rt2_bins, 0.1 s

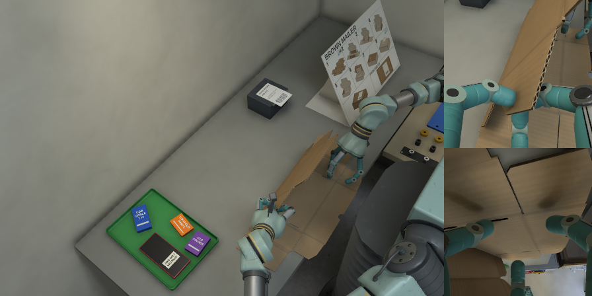R 365 -130 41, 9 61 -79, -75 56 35, 63, tips 0 -39 145, 39 21 146, -31 18 144. L 423 137 131, 27 -81 -52, -76 -51 41, 2, tips 0 9 127, 11 -5 130, -6 -1 126. Base. Camera 80 690 1208, 44 -46 -77, -78 -62 -8

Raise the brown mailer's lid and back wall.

0 130 113 128 115 135 122 176 128 109 133 147 139 133 105 141 137 127 128 128 128 128 128 254 128 128 128 128 128 128 128 128 128 128 128 128
